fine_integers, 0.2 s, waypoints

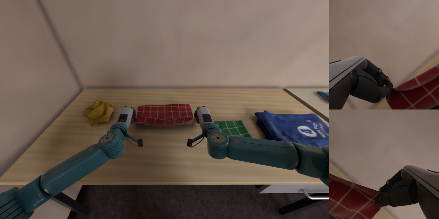R 618 -162 919, 71 0 -71, 71 0 71, 0, tips 16 41 126, 23 51 126, 8 51 126. L 617 157 919, 71 -1 -71, -71 0 -71, 0, tips 15 -45 123, 23 -52 125, 4 -51 124. Base. Head 0 40. Camera 165 0 1342, 77 0 -64, 0 -100 0
61805,-16217,91908,17570,17622,7237,0,1611,4141,12592,2295,5068,12583,825,5057,12646,61746,15693,91944,-17624,17666,-7356,0,1503,-4496,12251,2316,-5223,12519,406,-5070,12428,0,0,0,-13,6982

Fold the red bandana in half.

55297,-16268,85843,17798,17851,6971,0,1826,7484,11114,1793,2886,11486,504,3946,12012,55374,15754,85794,-17854,17894,-7089,27,1812,-6554,11240,1964,-3619,11745,493,-4491,12054,14,15,5,-7,6982
